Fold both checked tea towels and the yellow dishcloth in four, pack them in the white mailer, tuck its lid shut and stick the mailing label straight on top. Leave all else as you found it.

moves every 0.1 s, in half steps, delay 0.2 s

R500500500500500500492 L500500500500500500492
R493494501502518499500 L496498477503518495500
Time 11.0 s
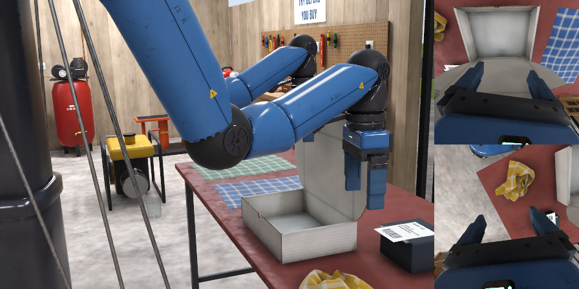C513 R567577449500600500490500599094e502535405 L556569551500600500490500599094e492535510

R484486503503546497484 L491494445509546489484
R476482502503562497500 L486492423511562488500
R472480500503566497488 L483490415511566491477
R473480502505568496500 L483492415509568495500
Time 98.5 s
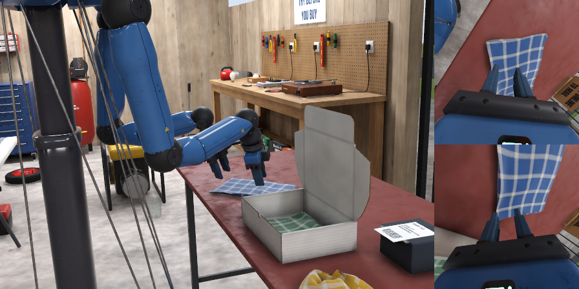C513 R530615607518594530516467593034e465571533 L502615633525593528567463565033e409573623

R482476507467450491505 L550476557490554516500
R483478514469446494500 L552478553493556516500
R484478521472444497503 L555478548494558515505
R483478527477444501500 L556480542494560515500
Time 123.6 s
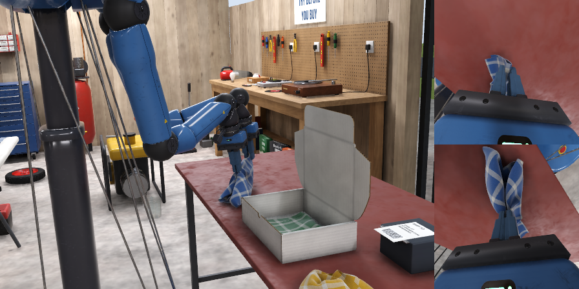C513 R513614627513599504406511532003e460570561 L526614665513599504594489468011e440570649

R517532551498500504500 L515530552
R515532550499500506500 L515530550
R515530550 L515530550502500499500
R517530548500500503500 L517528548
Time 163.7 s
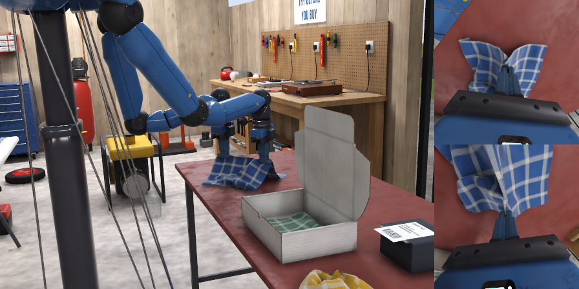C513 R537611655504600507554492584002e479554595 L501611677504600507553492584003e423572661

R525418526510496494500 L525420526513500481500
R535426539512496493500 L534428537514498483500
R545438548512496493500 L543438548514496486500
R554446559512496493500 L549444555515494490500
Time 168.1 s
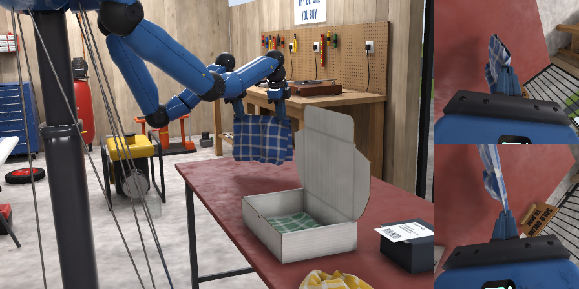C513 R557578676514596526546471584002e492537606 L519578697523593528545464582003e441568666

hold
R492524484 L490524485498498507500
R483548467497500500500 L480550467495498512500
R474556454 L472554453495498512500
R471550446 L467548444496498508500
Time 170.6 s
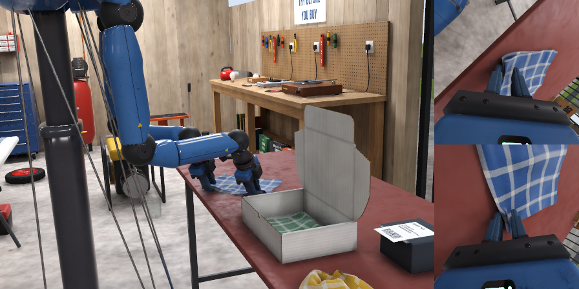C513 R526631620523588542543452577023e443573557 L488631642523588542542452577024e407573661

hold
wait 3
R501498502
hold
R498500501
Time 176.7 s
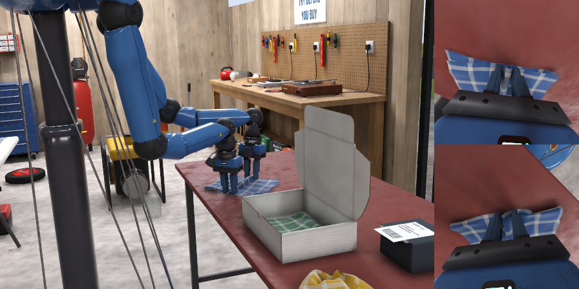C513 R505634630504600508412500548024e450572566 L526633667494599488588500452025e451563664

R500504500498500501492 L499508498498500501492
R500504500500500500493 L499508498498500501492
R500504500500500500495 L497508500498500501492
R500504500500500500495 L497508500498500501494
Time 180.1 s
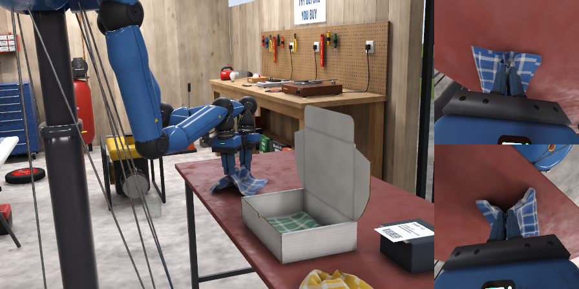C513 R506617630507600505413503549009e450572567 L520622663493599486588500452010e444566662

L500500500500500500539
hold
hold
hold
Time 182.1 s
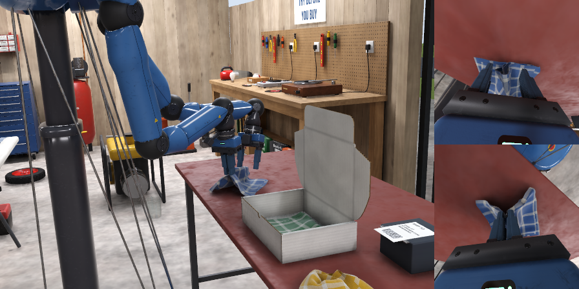C513 R506617631507600505413503549009e450572567 L522625671481592466588501452058e457559671

L491520489485500507500
L490520488491500505471
L494514492
L500504497498500501500
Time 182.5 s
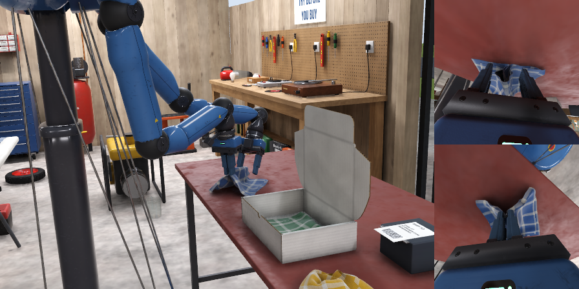C513 R506617630507600505413503549009e450572567 L521629669475585454588500452058e463555674

hold
hold
hold
hold
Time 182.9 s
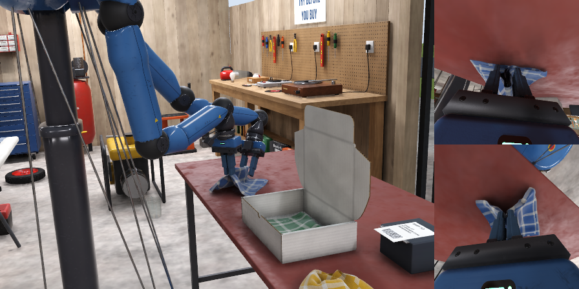C513 R506617630507600505413503549009e450572567 L521630669474585453588500452029e463554675

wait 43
L500500500500500500490
L500500500500500500490
L500498500500500500490
L500498500500500500490
L497500500500500500490
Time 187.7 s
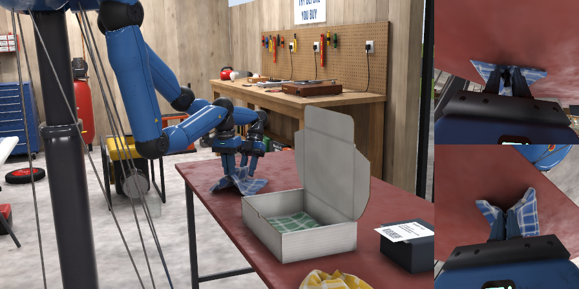C513 R506617630507600505413503549009e450572567 L521630669474585453588500452020e463554675

L497500500500500500490
L500500500500500500490
hold
hold
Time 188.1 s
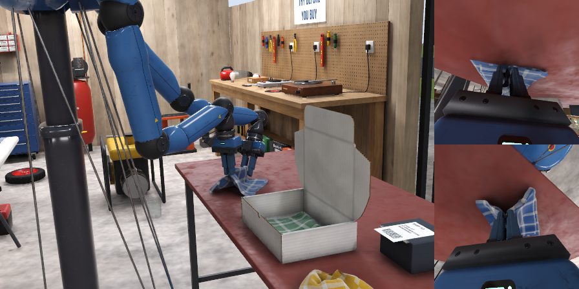C513 R506617630507600505413503549009e450572567 L521630669474585453588500452019e463554675

L500498500500500500495
hold
hold
hold
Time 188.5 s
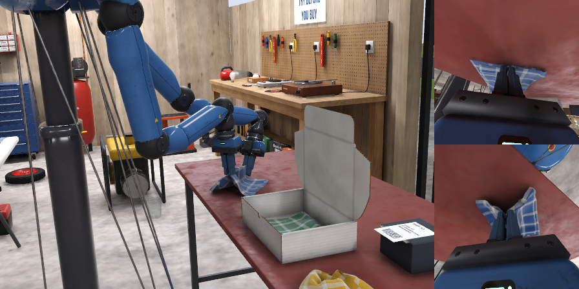C513 R506617630507600505413503549009e450572567 L521630669474585453588500452006e463554675

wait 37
R500498500 L500496500502500499500
R498490501 L503480497503500497500
R497484503497500500500 L503464495502498496500
R497480503496500501500 L505456493502498496500
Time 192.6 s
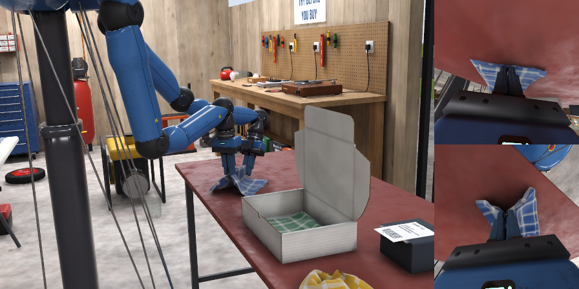C513 R505616631507600505413503549009e451572568 L521628669475585454588500452006e462555674

R497480503 L506454495503498495500
R496480501496500501500 L507454496503498495500
R497480500 L506454495502498496500
R498480501497500500500 L506454495503498495500
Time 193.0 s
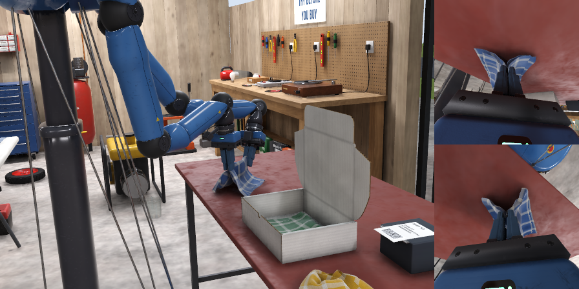C513 R505612631506600503413504548009e452571569 L522619668479587456588498453006e459558672

R498482501497500500500 L506458495504498492500
R498488501 L505474496
R498496501498500501500
R500500500
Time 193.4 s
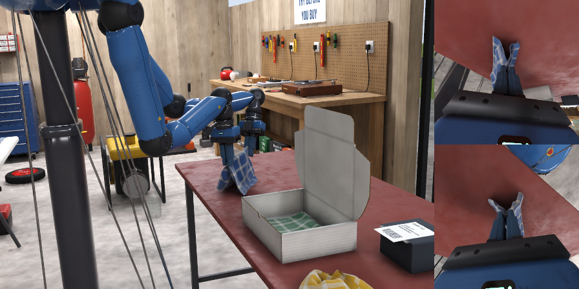C513 R505608631506600501413505548009e453571571 L524610667484589458589494454006e456560671

hold
hold
hold
hold
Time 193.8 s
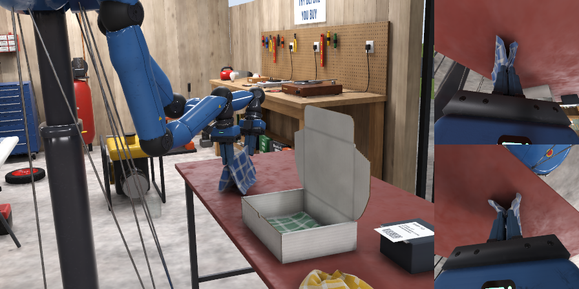C513 R505608631506600500413505548009e453571571 L524610667484589458589494454006e456560671

hold
hold
hold
hold
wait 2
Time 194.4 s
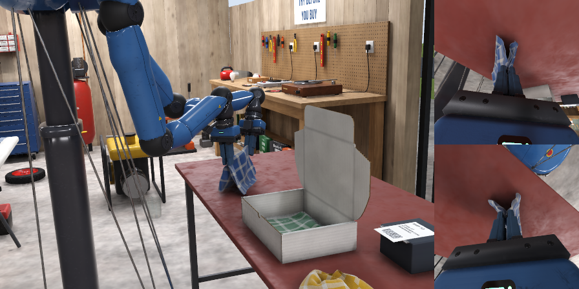C513 R505608631506600500413505548009e453571571 L524610667484589458589494454006e456560671

hold
hold
hold
hold
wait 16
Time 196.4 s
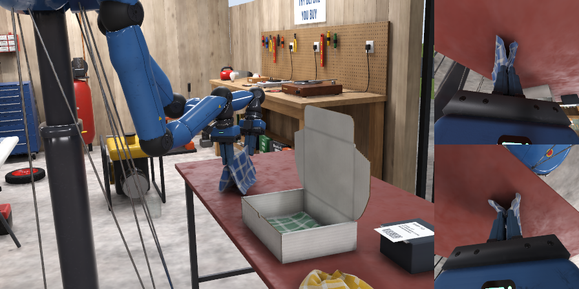C513 R505608631506600500413505548009e453571571 L524610667484589458589494454006e456560671

hold
hold
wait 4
R487490490498488494500 L469490494501484492500
R473478481498474488500 L439480489503466485500
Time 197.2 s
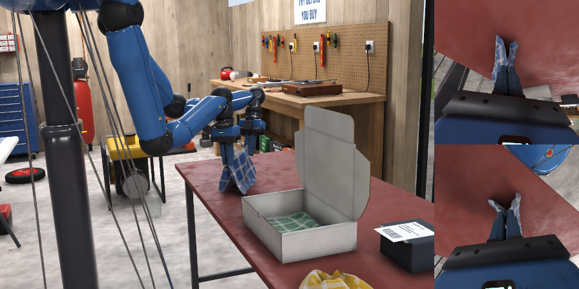C513 R505608631506600500413505548009e453571571 L524610667484589458589494454006e456560671

R462472477498468486500 L418474486501460486500
R460470474496464485500 L409470485501460489500
R461470475496462485500 L406472485499458490500
R464472475496462485500 L406472485500456487500
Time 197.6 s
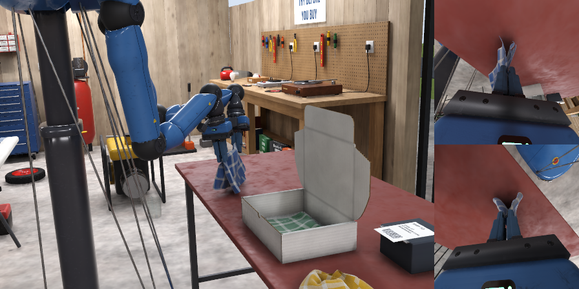C513 R498602626516599501405515527009e446573564 L508604664505590458597485480006e431571665

R465474477497462487500 L409474485503454487500
R465476480498460486500 L408476483503452487500
R466478481498458486500 L405478483504452489500
R467482483500454487500 L404482481507450489500
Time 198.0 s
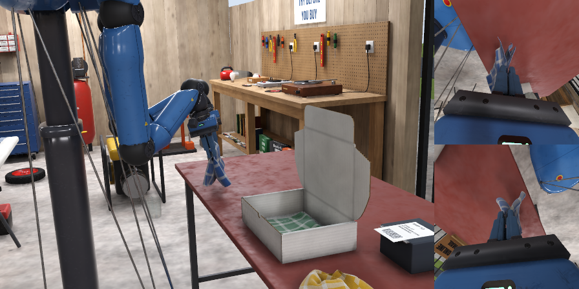C513 R490596622526596505404526497008e440573555 L488599661528589465596475514006e400573655

R477488491501464492500 L425486485506460492500
R490494498500484497500 L465494493
L496500501500496500500
hold
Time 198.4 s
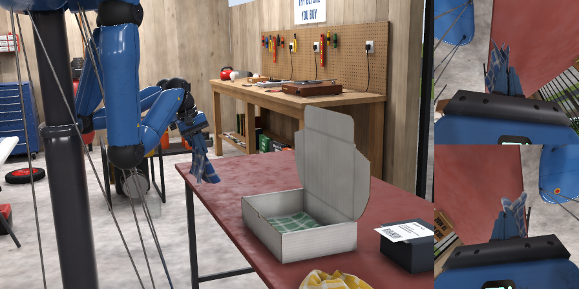C513 R484593619531594512409533473004e436573547 L472595657541588478587469538006e375566648

R503502500
hold
hold
L496498498
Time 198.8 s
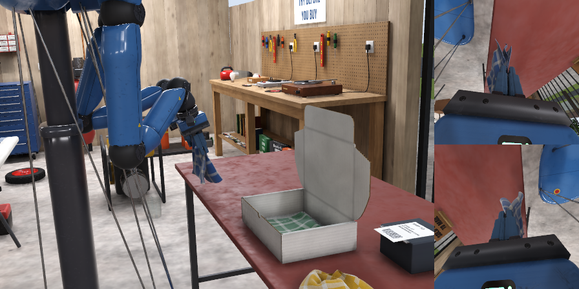C513 R485594619530595512409532473004e436573547 L473596658541589478587470538006e375566648

L499500498
hold
hold
hold
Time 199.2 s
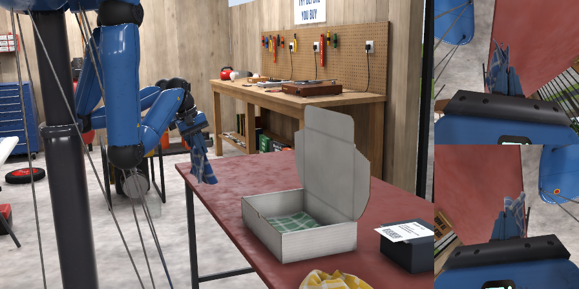C513 R485594619530595512409533474004e436573547 L472596658541589478587469538006e375566648

hold
hold
hold
hold
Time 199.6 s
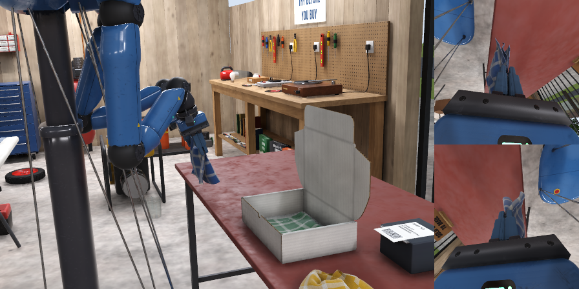C513 R485594619530595512409532474004e436573547 L473596658541589478587470538006e375566648

hold
B500498500
B500493500
B500486500
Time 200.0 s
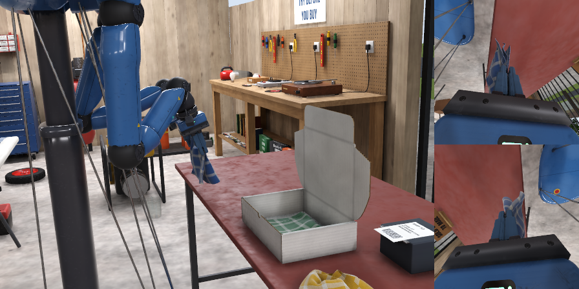C513 R485594619530595512409532474004e436573547 L473596658541589478587470538006e375566648

B500479500
B500473500
B500467500
B500462500
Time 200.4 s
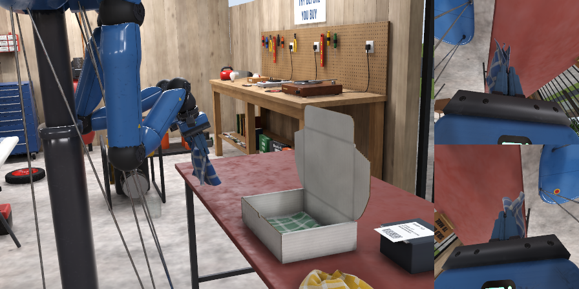C513 R487594611530595512409532473004e439573538 L475596650541589478587470538006e378566640

B500457500
B500453500
B500450500
L500498497 B500447500
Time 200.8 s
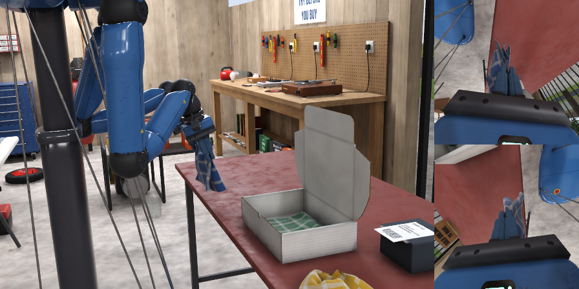C513 R492594593530595512409532474004e444573520 L480596631541589478587470538006e383566622

B500444500
B500442500
B500442500
B500441500
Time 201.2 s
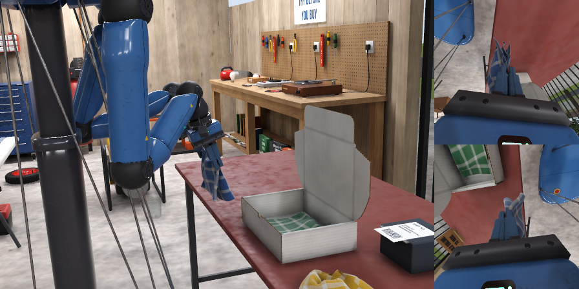C513 R499594569530595512409532474004e451573497 L487596608541589478587470538006e390566598

B500442500
B500443500
B500446500
B500448500
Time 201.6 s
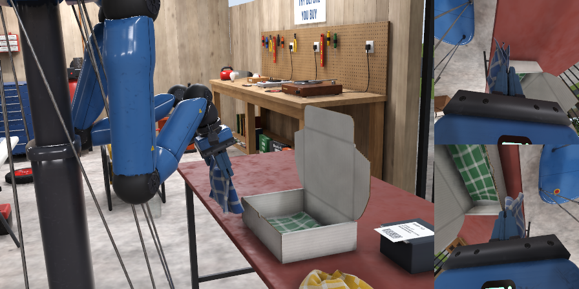C513 R507594544530595512409532474004e458573472 L494596583541589478587470538006e397566573

B500451500
B500455500
B500460500
B500465500
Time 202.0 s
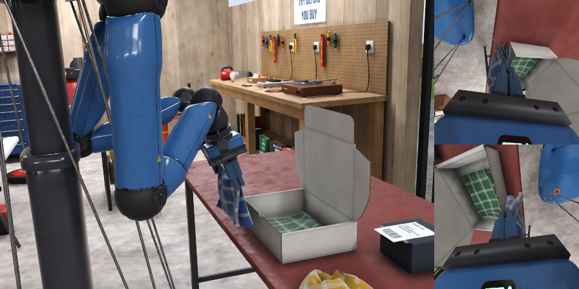C513 R513594523530595512409532474004e464573451 L501596562541589478587469538006e403566552

B500471500
B500477500
B500483500
B500489500
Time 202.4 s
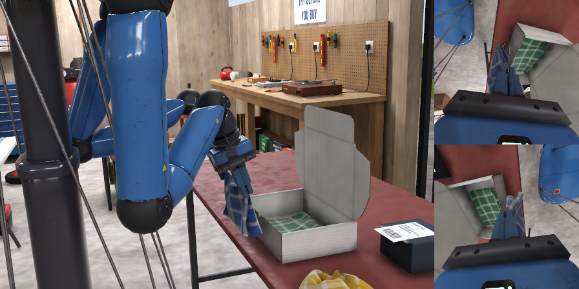C513 R517594510530595512409532474004e468573438 L504596549541589478587469538006e407566539

B500495500
hold
hold
hold
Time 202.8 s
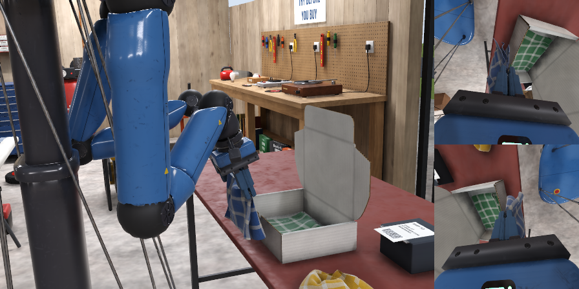C513 R517594507530595512409532474004e469573435 L505596546541589478587469538006e408566536

hold
hold
hold
hold
